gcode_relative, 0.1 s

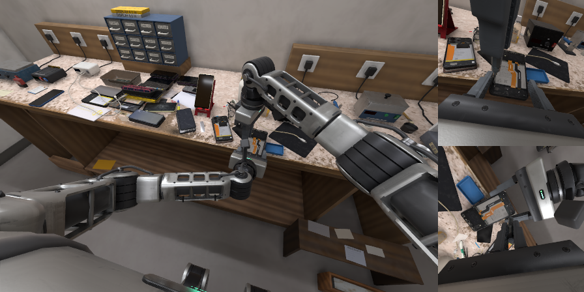R 517 36 120, -1 0 -100, -95 31 1, 11. L 526 6 39, 92 -9 -37, -10 -99 -1, 74. Camera 116 21 507, 64 18 -75, 27 -96 0

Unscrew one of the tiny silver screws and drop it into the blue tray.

T1 G91 G1 X0.0 Y0.0 Z0.3 A0.0 B0.2 C-1.3 S0.1
T2 G91 G1 X0.0 Y0.0 Z0.0 A0.0 B0.0 C0.0 S64.1
